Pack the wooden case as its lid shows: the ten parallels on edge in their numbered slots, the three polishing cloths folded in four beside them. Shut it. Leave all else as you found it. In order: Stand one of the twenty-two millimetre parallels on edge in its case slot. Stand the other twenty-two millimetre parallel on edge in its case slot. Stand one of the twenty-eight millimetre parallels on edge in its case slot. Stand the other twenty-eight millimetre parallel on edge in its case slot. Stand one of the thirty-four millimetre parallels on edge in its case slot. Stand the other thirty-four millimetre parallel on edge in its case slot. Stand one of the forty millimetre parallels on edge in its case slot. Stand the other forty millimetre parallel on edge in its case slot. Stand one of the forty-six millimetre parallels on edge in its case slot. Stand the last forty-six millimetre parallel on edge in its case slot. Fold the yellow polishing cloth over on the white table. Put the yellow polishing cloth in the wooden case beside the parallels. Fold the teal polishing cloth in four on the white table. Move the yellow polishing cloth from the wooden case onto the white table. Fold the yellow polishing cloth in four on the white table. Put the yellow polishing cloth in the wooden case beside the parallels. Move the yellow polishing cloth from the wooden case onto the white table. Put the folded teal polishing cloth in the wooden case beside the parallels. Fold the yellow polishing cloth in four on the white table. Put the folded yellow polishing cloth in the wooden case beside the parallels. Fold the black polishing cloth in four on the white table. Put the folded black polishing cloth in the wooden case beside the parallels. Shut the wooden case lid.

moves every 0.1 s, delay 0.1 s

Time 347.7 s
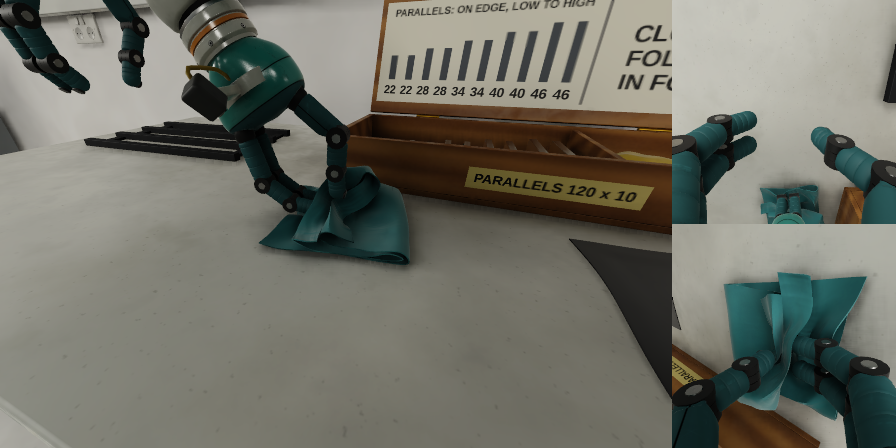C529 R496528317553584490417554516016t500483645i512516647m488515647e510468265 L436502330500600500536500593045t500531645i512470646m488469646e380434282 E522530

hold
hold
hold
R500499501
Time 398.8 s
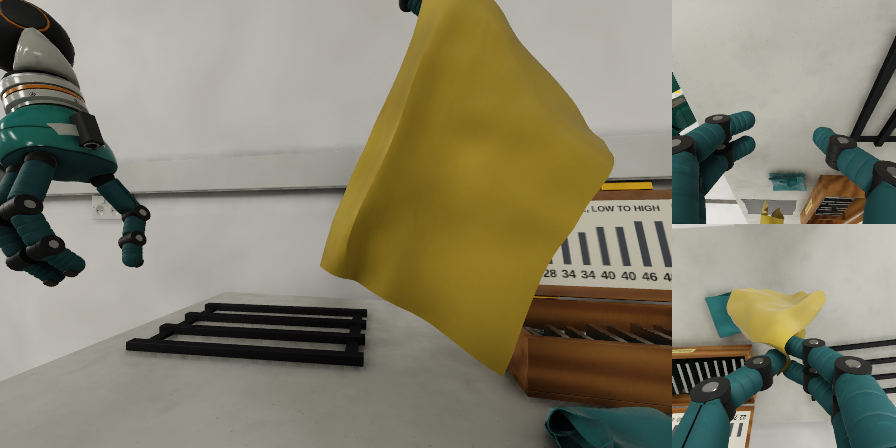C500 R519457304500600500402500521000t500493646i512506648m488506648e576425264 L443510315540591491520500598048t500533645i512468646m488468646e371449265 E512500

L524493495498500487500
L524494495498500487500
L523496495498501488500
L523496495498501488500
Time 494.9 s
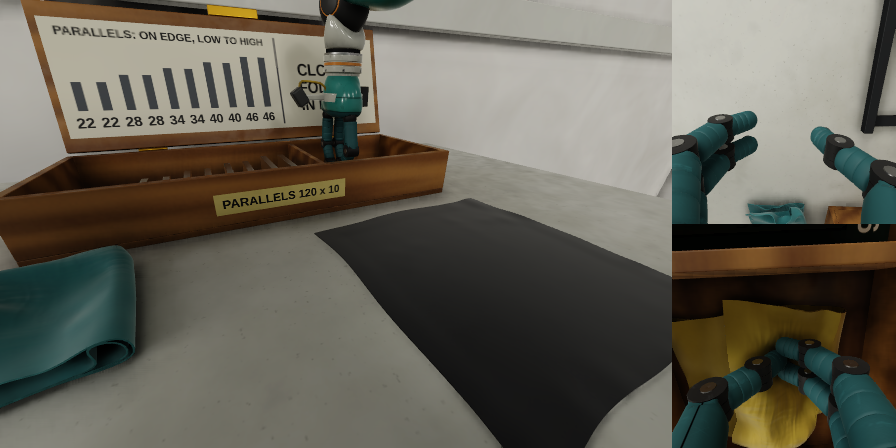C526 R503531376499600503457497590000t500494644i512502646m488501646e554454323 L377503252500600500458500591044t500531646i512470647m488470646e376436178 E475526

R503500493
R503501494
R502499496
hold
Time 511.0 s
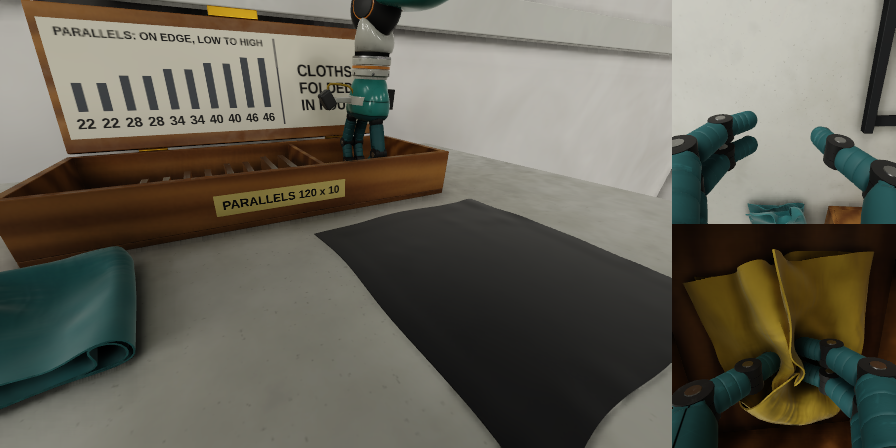C526 R513532376497600506458494590012t500487642i512517645m488517645e565452323 L377503252500600500458500591044t500531646i512470647m488470646e376436178 E475526

R500488499t500498501i500501501m500501501
R501485497i500501501
R501484494499500499500t500493501i500506501m500506501
R501484493498500499500i500503501m500503501
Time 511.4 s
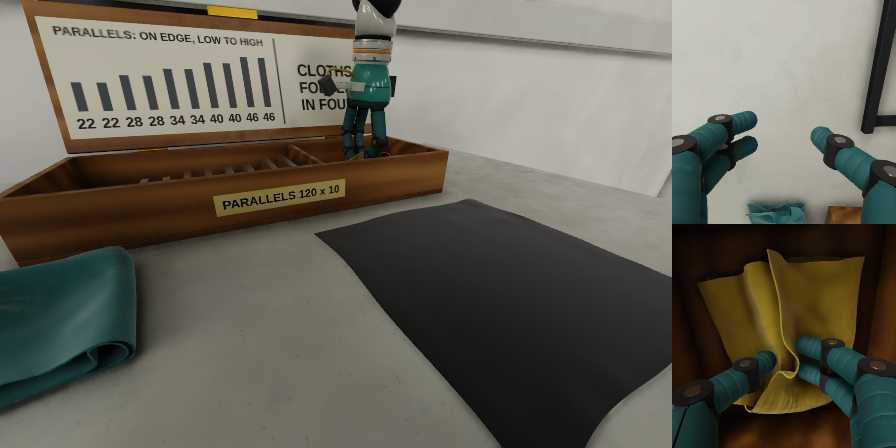C526 R513526375498600506458494590016t500485644i512518646m488518646e566449322 L377503252500600500458500591044t500531646i512470647m488470646e376436178 E475526

R501486491498500499500t500484502i500512501m500512501
R501489491498500499500t500483501i500515500m500515500
R500494495i500513500m500513500
Rt500492500
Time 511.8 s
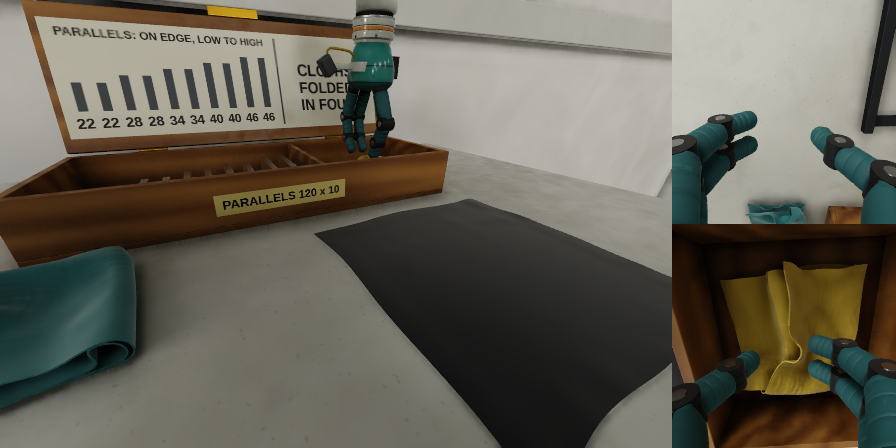C526 R513521372499600503458497591045t500469646i512530647m488531647e568445321 L377503252500600500458500591044t500531646i512470647m488470646e376436178 E475526

hold
hold
hold
R501500499499500500500t500501500i500499500m500499500
R501501499t500505499i500496499m500496499
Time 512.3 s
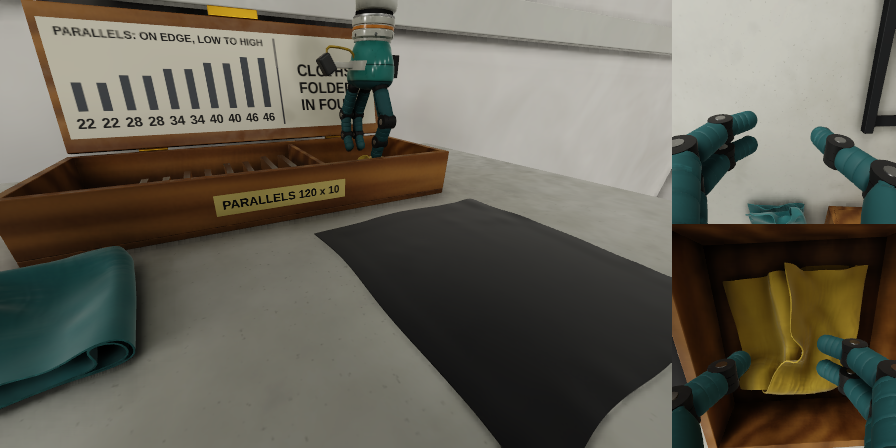C526 R513521371499600502458497591054t500464646i512535646m488535647e567445321 L377503252500600500458500591044t500531646i512470647m488470646e376436178 E475526

R501502499498500499500t500503500i500497500m500497500
R501502498497500498500t500507499i500495500m500495500
R501502497497500499500t500516496i500488498m500488498
R501502497497500499500t500502500i500499500m500499500
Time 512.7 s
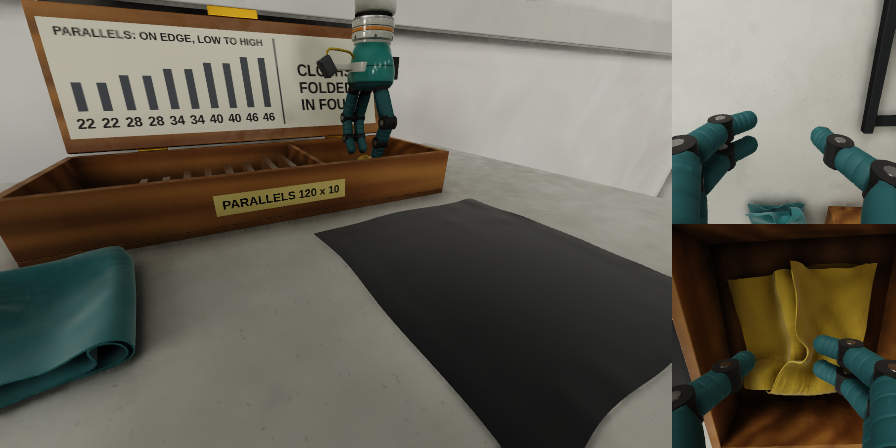C526 R514521370501600499458501591045t500469645i512531646m488531646e567446321 L377503252500600500458500591044t500531646i512470647m488470646e376436178 E475526

R502502497497500499500t500510498i500492499m500492499
R501502497497500498500t500497502i500500501m500500501
R502502497497500498500t500505500i500495500m500495500
R502503497497500499500t500498502i500499501m500499501
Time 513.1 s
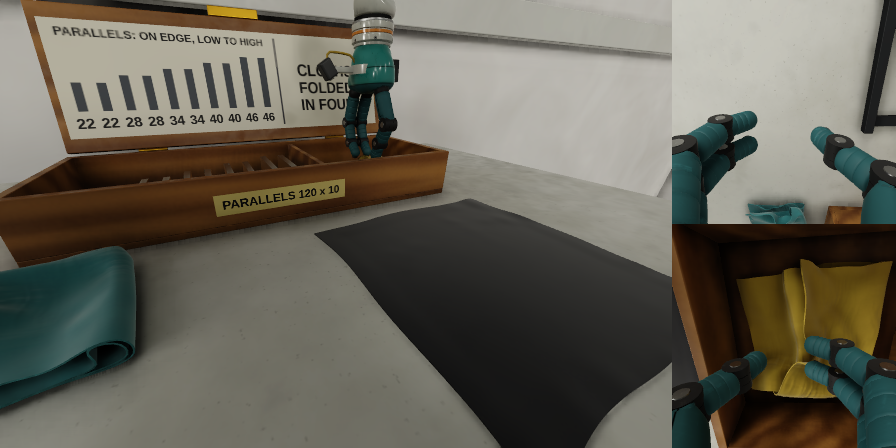C526 R515522369503600494458506590031t500477644i512525646m488525646e565447322 L377503252500600500458500591044t500531646i512470647m488470646e376436178 E475526

R502502497497500499500t500505499i500496499m500496499
R502502497497500498500t500515495i500488497m500488497
R501502498497500498500t500503501i500496501m500496501
R501503497497500499500t500499502m500498501
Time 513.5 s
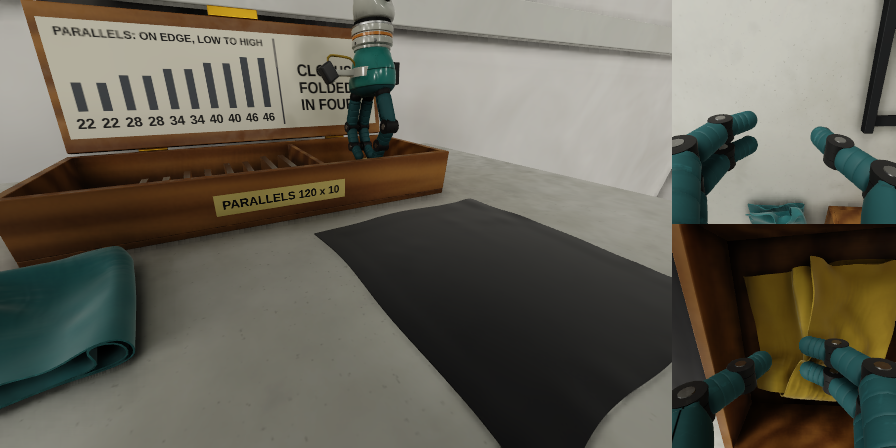C526 R516523368505599490458511590016t500485642i512518645m488518645e564448322 L377503252500600500458500591044t500531646i512470647m488470646e376436178 E475526

R501503497497500499500t500500501i500500501m500499500
R502503498498500499500t500514494i500489496m500489496
R502503498498500499500t500502500i500497500m500499500
R502505498498500499500t500507498i500493498m500494499
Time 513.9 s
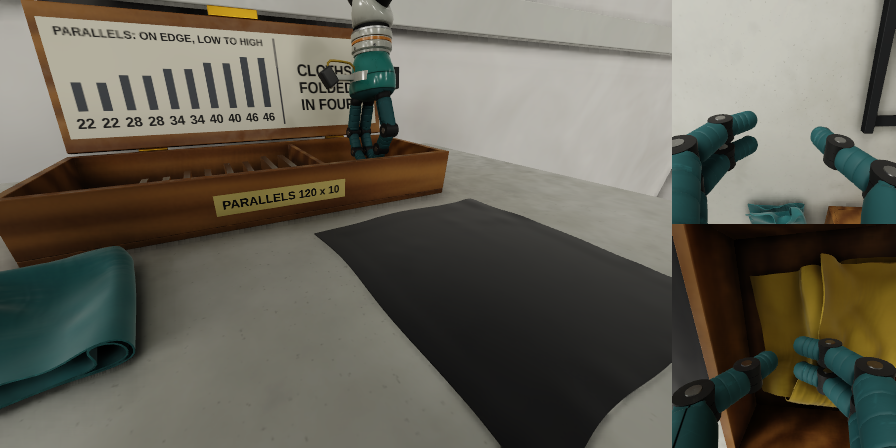C526 R516525366506599486458515590006t500490642i512513645m488513644e563449322 L377503252500600500458500591044t500531646i512470647m488470646e376436178 E475526

R500508498t500493504i500503502m500503503
R500510499t500503500i500497500m500498500
R500511500t500494503i500503502m500503502
R500510500e495502502
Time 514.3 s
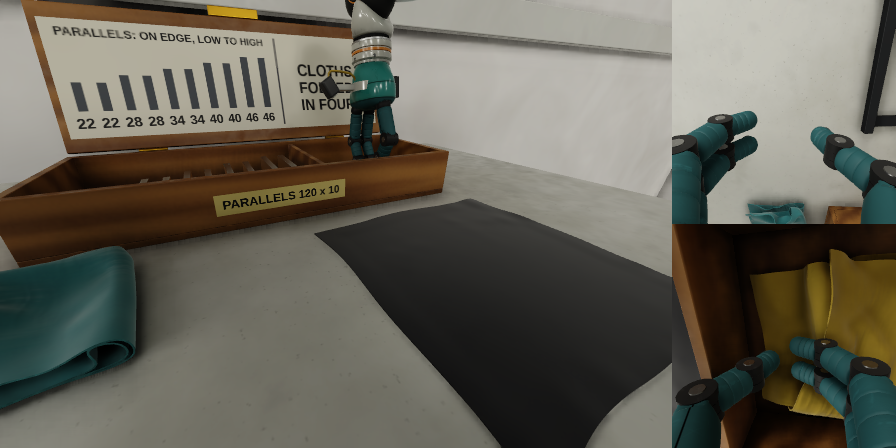C526 R517528366507599485458517589007t500488644i512512646m488513646e562451323 L377503252500600500458500591044t500531646i512470647m488470646e376436178 E475526

R500508500m500502501
R500506500500500500500
R500505500
R500503501
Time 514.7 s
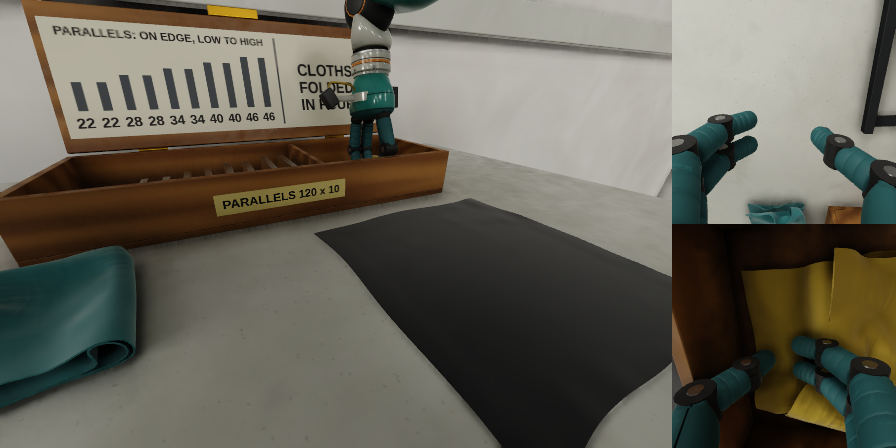C526 R517531366507599484458517589014t500484646i512514647m488515647e561452323 L377503252500600500458500591044t500531646i512470647m488470646e376436178 E475526

R500502501
R499502502
R498501504i500501500
R497501506
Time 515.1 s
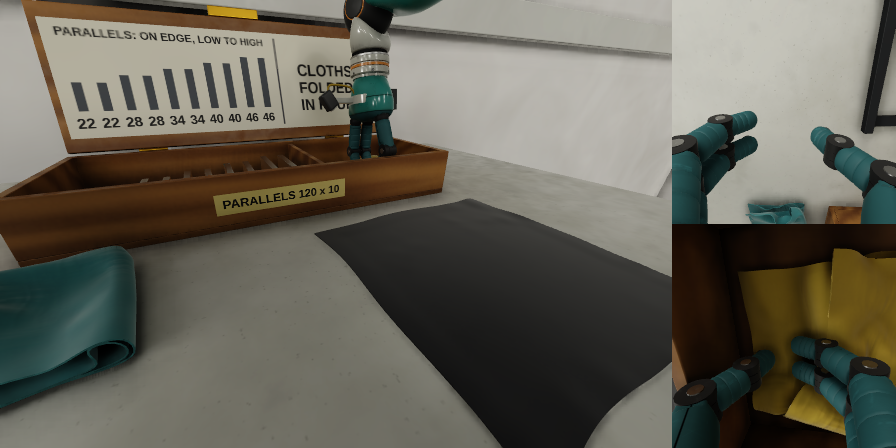C526 R516532367507599484458517589013t500484646i512514646m488514646e561453323 L377503252500600500458500591044t500531646i512470647m488470646e376436178 E475526

R497501506m500502501
R498501505501500500500i500502501
R498501504502500501500i500503501m500503501
R499501503504500502500
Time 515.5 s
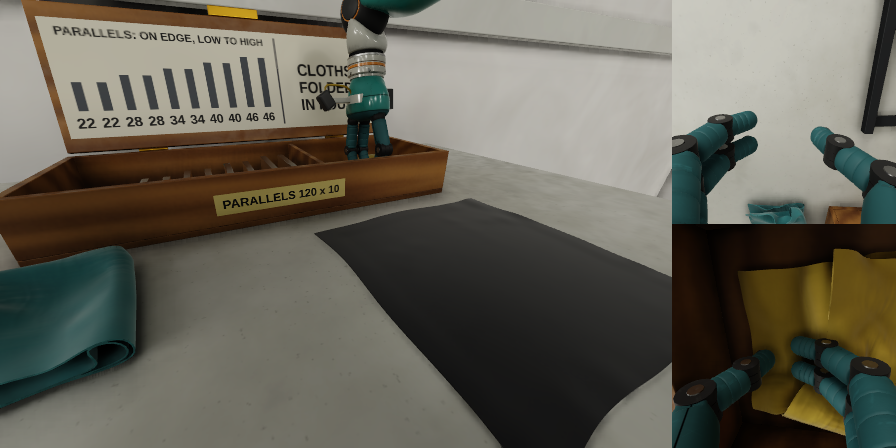C526 R515532369507599485458516589013t500484646i512514646m488513646e558454323 L377503252500600500458500591044t500531646i512470647m488470646e376436178 E475526

R500502501506500503500
R501502500508500503500i500503501m500503501
R501502499508500504500
R501502499508500504500m500504501
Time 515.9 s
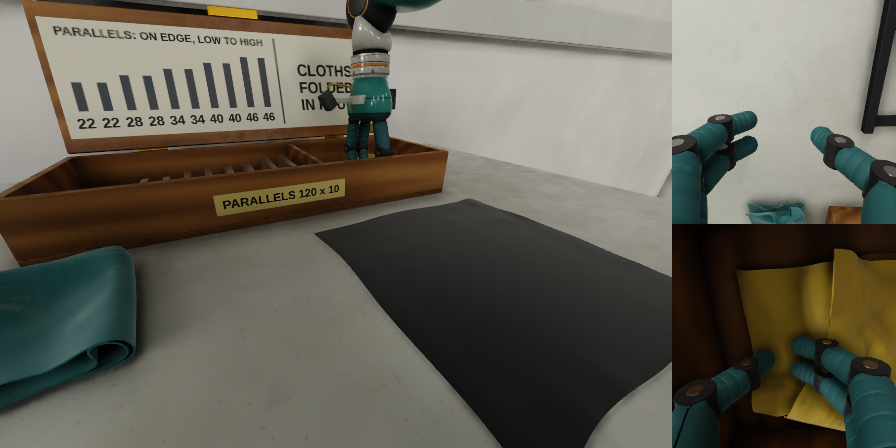C526 R515532369503600495458506590013t500484646i512514646m488514646e563452323 L377503252500600500458500591044t500531646i512470647m488470646e376436178 E475526

R501502499508500504500i500503501
R500501499507500503500i500503501
R500502500505500502500i500503501m500503501
R500502500503500502500i500501500m500501501
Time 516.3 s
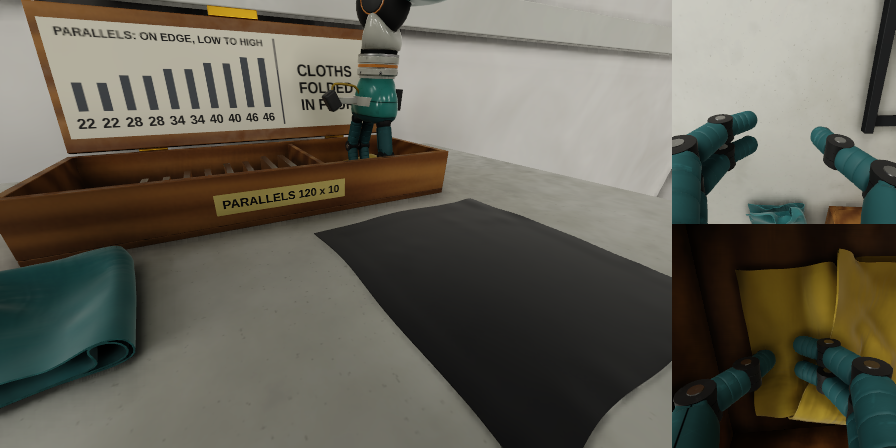C526 R515532369498600506458494590015t500484646i512516647m488517647e570449322 L377503252500600500458500591044t500531646i512470647m488470646e376436178 E475526

Ri500499500m500499500
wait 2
Rt500499500m500499500
Rt500493500i500505500m500505500
R500502501t500483500i500513500m500513500
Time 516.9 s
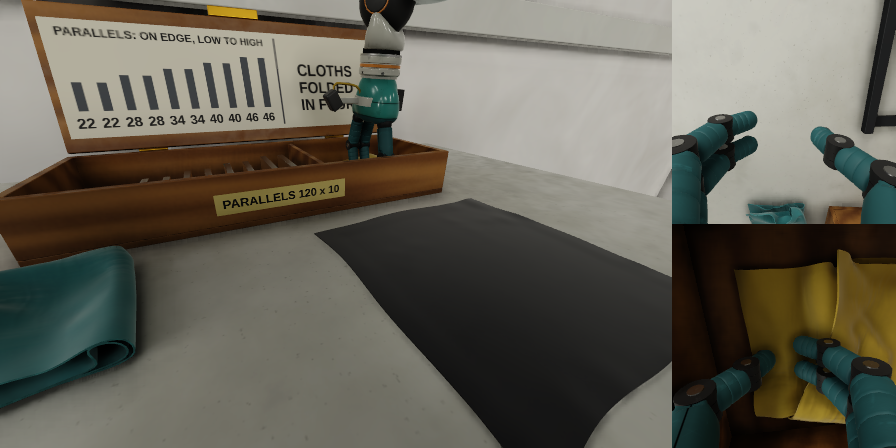C526 R515532369496600507458492590015t500484645i512516647m488516647e572449321 L377503252500600500458500591044t500531646i512470647m488470646e376436178 E475526

R499502502t500478500i500515500m500515500
R499502502499500499500t500478500
R500502501498500499500t500482500i500508500
R500502501t500486499i500507500m500507500
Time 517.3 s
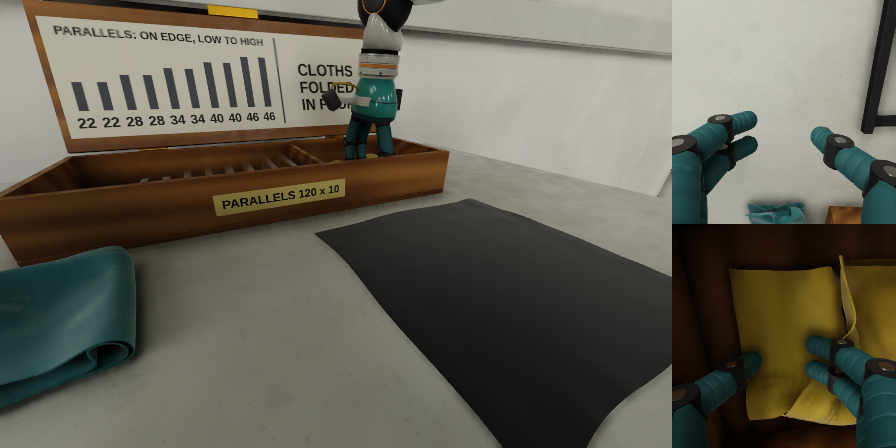C526 R514532370497600507458492590039t500471645i512527647m488526646e570449321 L377503252500600500458500591044t500531646i512470647m488470646e376436178 E475526

R500501502499500499500t500490499i500507500m500506500
R500501502t500490500
R499501502t500503501i500497500m500496500
R499501503499500500500t500515499i500489499m500488498
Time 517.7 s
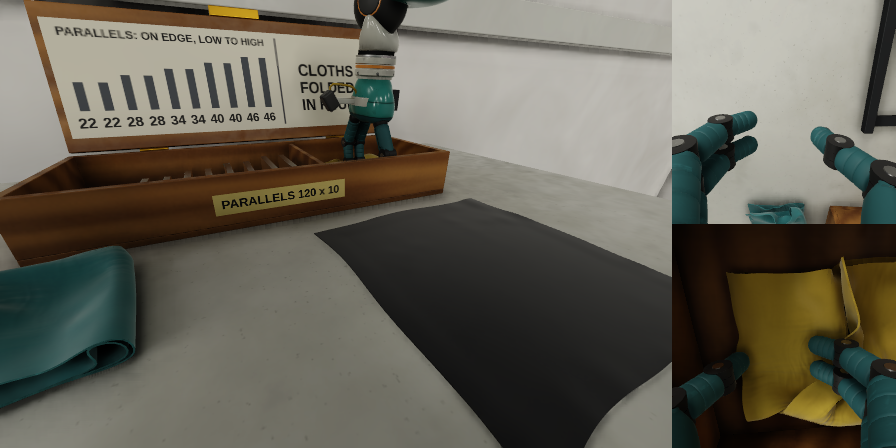C526 R514532371498600506458494590049t500462644i512528645m488530646e569450322 L377503252500600500458500591044t500531646i512470647m488470646e376436178 E475526

R499501503t500527494i500482496m500480495
R498501503t500529491i500480494m500479494
R498500503t500517495i500486496m500486496
Rt500503501i500494500m500495500
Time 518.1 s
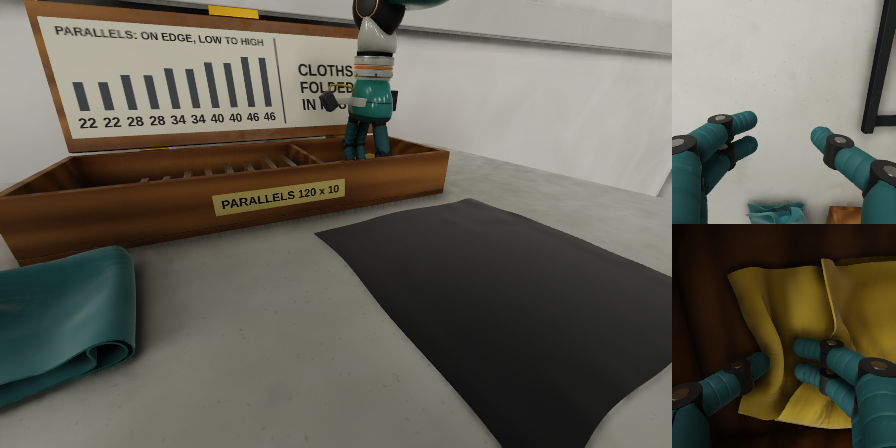C526 R514533372498600505458495590011t500485640i512513642m488513642e567451322 L377503252500600500458500591044t500531646i512470647m488470646e376436178 E475526

Rt500495505i500500503m500501503
Rt500493505i500503504m500503504
Rt500494504
hold
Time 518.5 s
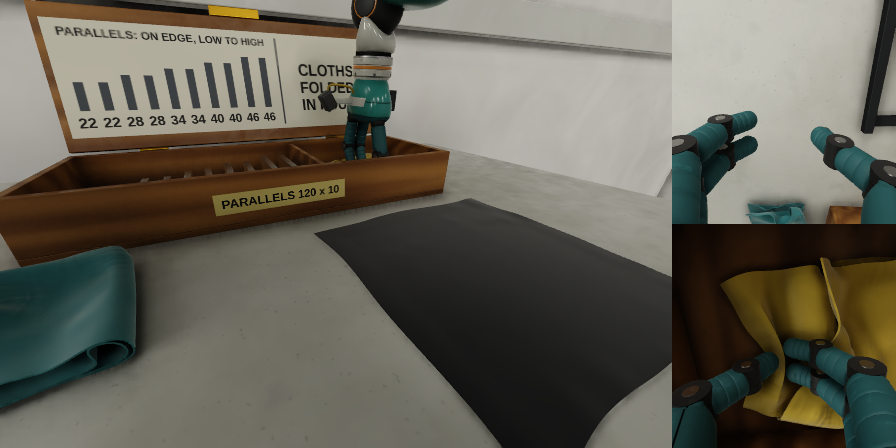C526 R513533373498600505458495590006t500486642i512508644m488509644e567451322 L377503252500600500458500591044t500531646i512470647m488470646e376436178 E475526

hold
Ri500500501m500500501
Rt500498501i500501501m500501501
R500500500499500499500
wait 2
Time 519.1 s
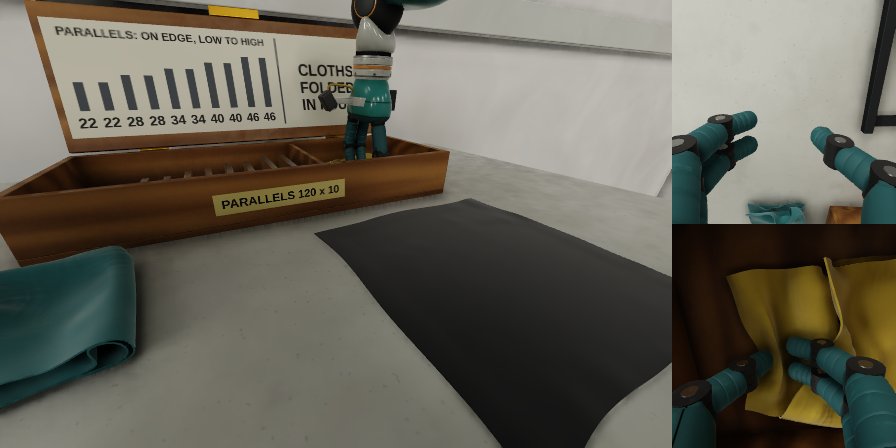C526 R513533373498600504458495590012t500482645i512510646m488511646e566451322 L377503252500600500458500591044t500531646i512470647m488470646e376436178 E475526

R500499501
R500498501499500500500t500497501i500504501m500504501
R500498501t500491500i500513501m500512501
R500499500t500488501i500519501m500518501
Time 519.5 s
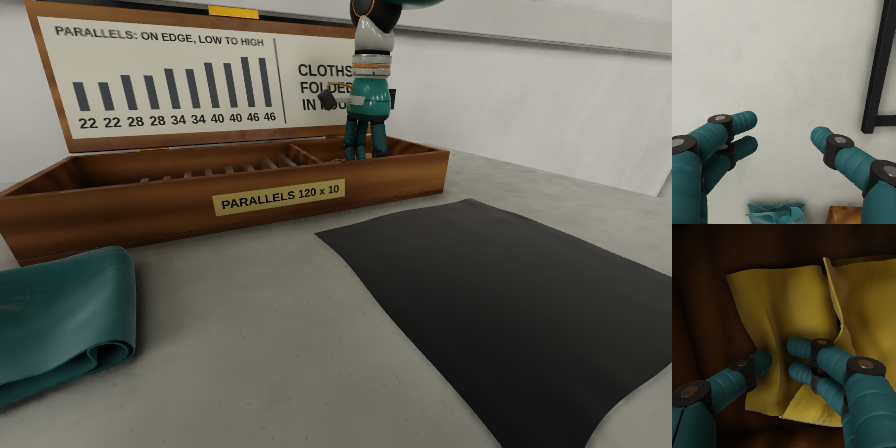C526 R513532373498600503458496590013t500481645i512511646m488512646e566451322 L377503252500600500458500591044t500531646i512470647m488470646e376436178 E475526

R500499500t500489500i500517500m500517500
hold
R500499500499500499500
hold
